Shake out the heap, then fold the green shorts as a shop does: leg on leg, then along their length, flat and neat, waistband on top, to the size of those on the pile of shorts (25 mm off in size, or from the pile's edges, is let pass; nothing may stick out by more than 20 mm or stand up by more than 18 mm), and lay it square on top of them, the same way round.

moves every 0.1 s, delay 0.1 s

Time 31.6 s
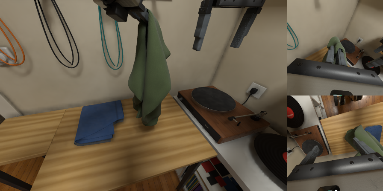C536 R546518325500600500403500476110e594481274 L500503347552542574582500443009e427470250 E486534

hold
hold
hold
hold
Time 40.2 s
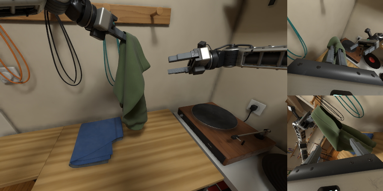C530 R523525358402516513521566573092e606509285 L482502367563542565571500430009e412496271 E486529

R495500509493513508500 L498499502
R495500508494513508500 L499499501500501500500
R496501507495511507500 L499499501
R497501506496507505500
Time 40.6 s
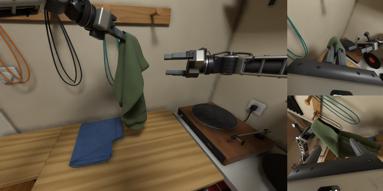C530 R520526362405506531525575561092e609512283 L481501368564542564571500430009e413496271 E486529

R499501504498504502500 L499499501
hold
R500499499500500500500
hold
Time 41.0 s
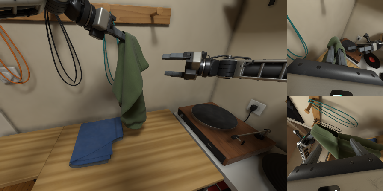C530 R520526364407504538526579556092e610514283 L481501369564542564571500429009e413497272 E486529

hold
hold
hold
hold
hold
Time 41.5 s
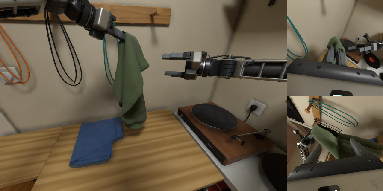C530 R520526364407504537526579556092e610514283 L481501369564543564571500429009e413497272 E486529

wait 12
R494500501500500500496
R487500503500500500492
R479500506
R475501508500500500497
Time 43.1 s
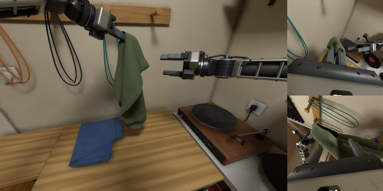C530 R517526364407504537526579556084e608513285 L481501369564543564571500429009e413497272 E486529

R473501508
R472500507500500500496
R472500507
R473500507
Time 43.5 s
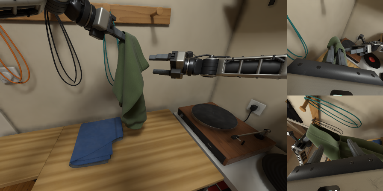C530 R505526368407504537526579556077e602512292 L481501369564543564571500429009e413497272 E486529

R478500506
R485500505
R493500502
R498500500500500500497
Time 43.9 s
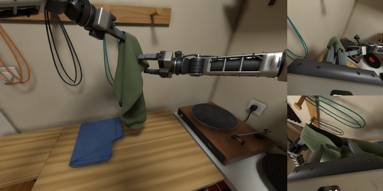C530 R496526371407504537526579556077e595512298 L481501369564543564571500429009e413497272 E486529

R500500499500500500497
R500500500500500500482
hold
R500500500500500500482
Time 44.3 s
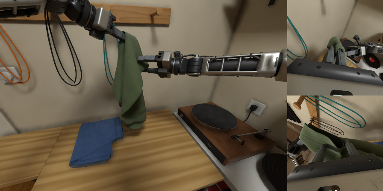C530 R495526371407504537526579556056e595512298 L481501369564542564571500429009e413497272 E486529

hold
hold
hold
hold
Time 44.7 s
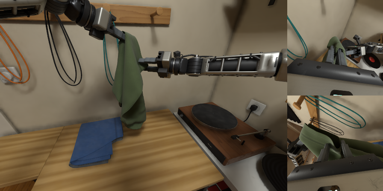C530 R495526371407504537526579556038e595512298 L481501369564542564571500429009e413497272 E486529

hold
hold
hold
hold
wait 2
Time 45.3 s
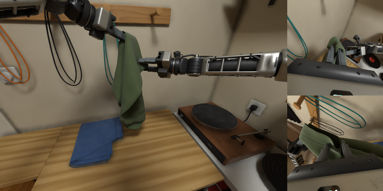C530 R495526371407504537526579556038e595512298 L481501369564542564571500429009e413497272 E486529

hold
hold
hold
hold
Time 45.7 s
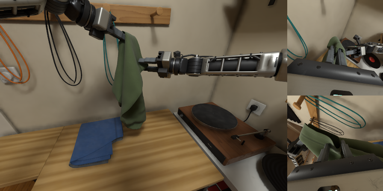C530 R495526371407504537526579556038e595512298 L481501369564542564571500429009e413497272 E486529

hold
hold
hold
hold
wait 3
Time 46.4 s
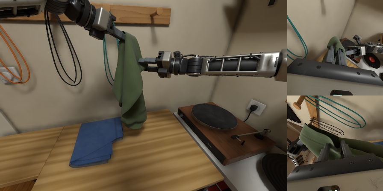C530 R495526371407504537526579556038e595512298 L481501369564542564571500429009e413497272 E486529

hold
hold
hold
hold
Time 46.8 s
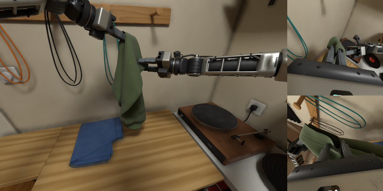C530 R495526371407504537526579556038e595512298 L481501369564542564571500429009e413497272 E486529

hold
hold
hold
hold
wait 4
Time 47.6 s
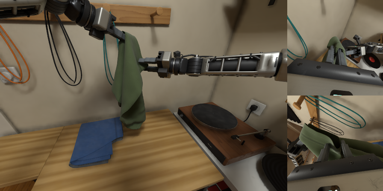C530 R495526371407504537526579556038e595512298 L481501369564542564571500429009e413497272 E486529

hold
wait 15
R500499500500500500490
R500499500500500500490
R500500499500500500490
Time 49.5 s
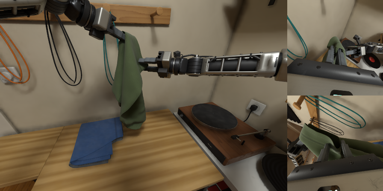C530 R495526371407504537526579556036e595512298 L481501369564542564571500429009e413497272 E486529

R500500499500500500490
R500500500
hold
hold
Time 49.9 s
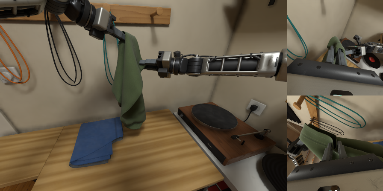C530 R495526371407504537526579556018e595512298 L481501369564542564571500429009e413497272 E486529

R500500500500500500491
R500500500500500500491
R500500500500500500495
R500500500500500500495
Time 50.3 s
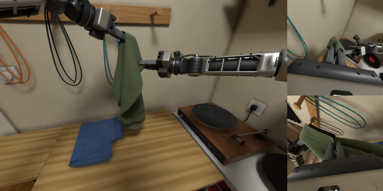C530 R495526371407504537526579556010e595512298 L481501369564543564571500429009e413497272 E486529

hold
hold
hold
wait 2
R504492497503499498500 L501499497
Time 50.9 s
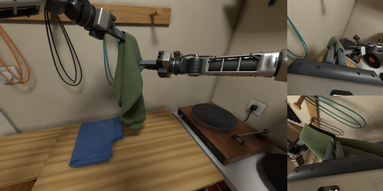C530 R495526371407504537526579556008e595512298 L481501369564543564571500429009e413497272 E486529

R509483494506497496500 L503499494
R513476492509495493500 L505499492
R514474492511494492500 L506500490
R515472491512494491500 L505500490
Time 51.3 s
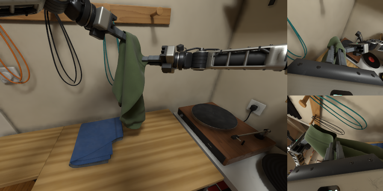C530 R498520369406506534528573563008e596507295 L482501367564542564571500429009e412496271 E486529

R516470491512494491500 L505499490
R517469490512493491500 L506499489
R517470491512493490500 L507499489
R516471491513494490500 L506499490
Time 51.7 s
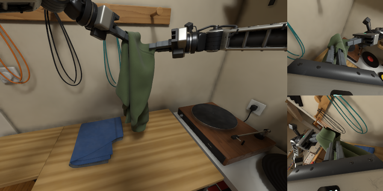C530 R505508365405514527530556577009e596498289 L484501362564542564571500429009e411493268 E486529

R515471492512494491500 L505500490
R512474493511494493500 L504499491
R509479495510495494500 L503499493500500500521
R506484497509496496500 L501499495
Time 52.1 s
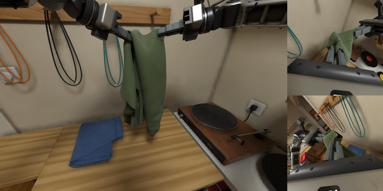C530 R512495361405522521528537588009e594492285 L487501358564542564571500429009e410491265 E486529

R503487498507496498500 L499498495500500500525
R500490498506496499500 L496497494
R499491498506497499500 L493497492500501499515
R498490498507497499500 L486498488501501498500
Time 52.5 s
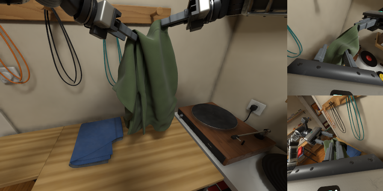C530 R514490360405525518524526594009e593491285 L486501356564542564571500430051e409490263 E486529

R496490497507497499500 L481499483502502498511
R494489495507497499500 L475501478503503497500
R494490494506497498500 L473505476503504496504
R494491495505497498500 L474514479503503496500e468519479
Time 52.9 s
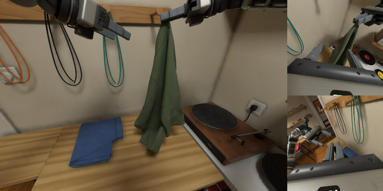C530 R512486359404525516520515597008e591490285 L478500349567538564569500428077e399493257 E486529

R495492496504498499500 L478524483503503497500e472521482
R497494497503499500500 L483535488503502497500
R498494498503499500500 L486541492502502497503
R498495498 L488545493502502497500
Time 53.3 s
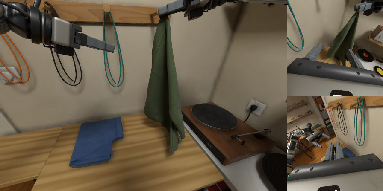C530 R510483357405526515518509598008e590489285 L469510341571531563566500425081e386502250 E486529

R498495499502499500500 L488546494502502497500
R498495498502499500500 L488546494502501497500
R499495499502499500500 L488546494503501497503
R499495499502499500500 L488546494503502498500
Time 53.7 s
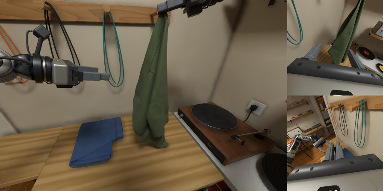C530 R509481357404526514516506599008e589488285 L463529338574526562565499424084e378517247 E486529

R499495499502499499500 L488546495502502498500
R499495498503499499500 L489544495502502497500
R499495498 L490541494502501497503
R499496498502499500500 L491536495502501498500
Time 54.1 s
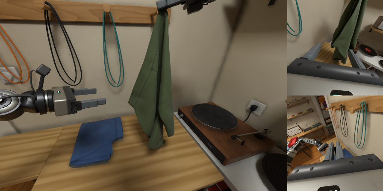C530 R509479356404526514515502599008e588487286 L458549336576521561562500422087e374536244 E486529

R499497499 L493529496501501498500
R499498500 L496517498
L498506500
hold
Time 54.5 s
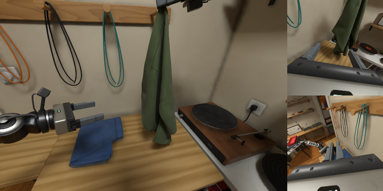C530 R508478356404526513514500599008e587487286 L455561334578517561562500421090e374548240 E486529

hold
hold
hold
hold
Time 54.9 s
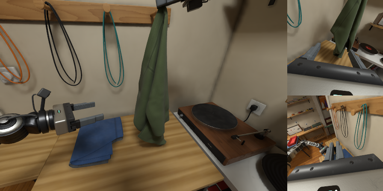C530 R508478356404526513514500599008e587487286 L455561335578517561562500421090e374549240 E486529

hold
hold
hold
hold
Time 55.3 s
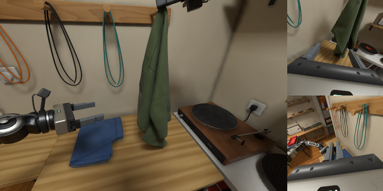C530 R508478356404526513514500599008e587487286 L455561335578517561562500421090e374549240 E486529

hold
hold
hold
hold
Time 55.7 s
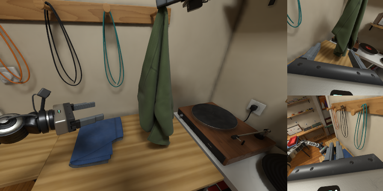C530 R508478356404526513514500599008e587487286 L455561335578517561562500421090e374548240 E486529

hold
hold
hold
hold
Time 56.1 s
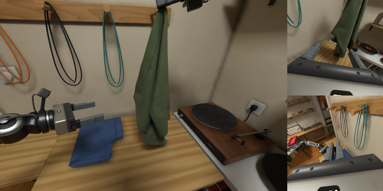C530 R508478356404526513514500599008e587487286 L455561335578517561562500421090e374548240 E486529

hold
hold
hold
hold
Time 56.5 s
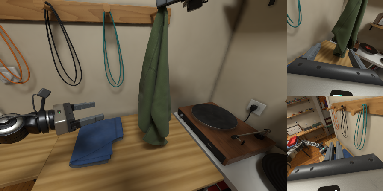C530 R508478356404526513514500599008e587487286 L455561335578517561562500421090e374548240 E486529

hold
hold
hold
hold
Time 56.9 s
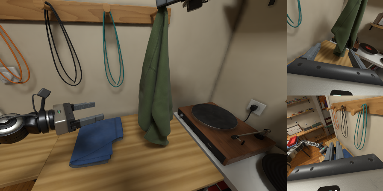C530 R508478356404526513514500599008e587487286 L455561335578517561562500421090e374548240 E486529

hold
hold
hold
hold
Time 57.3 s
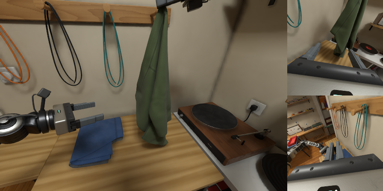C530 R508478356404526513514500599008e587487286 L455561335578517561562500421090e374548240 E486529

hold
hold
hold
hold
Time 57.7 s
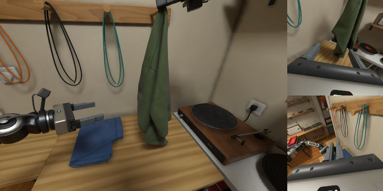C530 R508478356404526513514500599008e587487286 L455561335578517561562500421090e374548240 E486529

hold
hold
hold
hold
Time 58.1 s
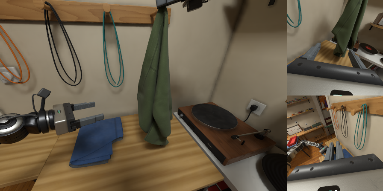C530 R508478356404526513514500599008e587487286 L455561335578517561562500421090e374548240 E486529

hold
hold
hold
hold
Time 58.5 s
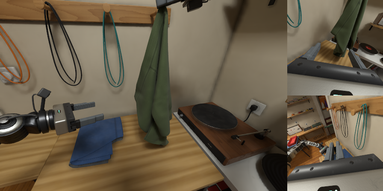C530 R508478356404526513514500599008e587487286 L455561335578517561562500421090e374548240 E486529

hold
hold
hold
hold
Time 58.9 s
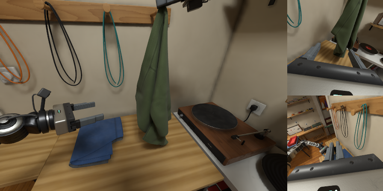C530 R508478356404526513514500599008e587487286 L455561335578517561562500421090e374548240 E486529

hold
hold
hold
hold
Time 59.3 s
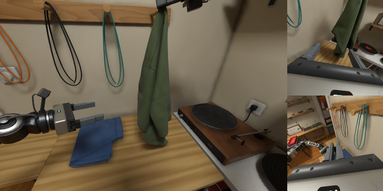C530 R508478356404526513514500599008e587487286 L455561335578517561562500421090e374548240 E486529

hold
hold
hold
hold
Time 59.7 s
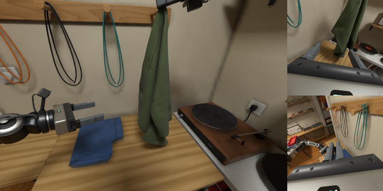C530 R508478356404526513514500599008e587487286 L455561335578517561562500421090e374548240 E486529

hold
hold
hold
hold
hold
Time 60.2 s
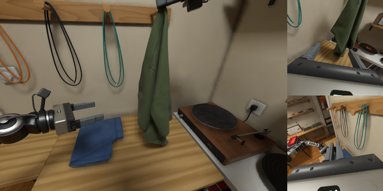C530 R508478356404526513514500599008e587487286 L455561335578517561562500421090e374548240 E486529

hold
hold
hold
hold
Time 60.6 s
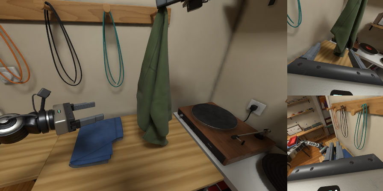C530 R508478356404526513514500599008e587487286 L455561335578517561562500421090e374548240 E486529

hold
hold
hold
hold
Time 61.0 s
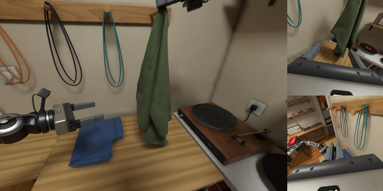C530 R508478356404526513514500599008e587487286 L455561335578517561562500421090e374548240 E486529

hold
hold
hold
hold
hold
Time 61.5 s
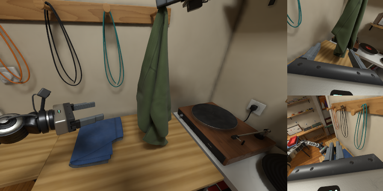C530 R508478356404526513514500599008e587487286 L455561335578517561562500421090e374548240 E486529

hold
hold
hold
hold
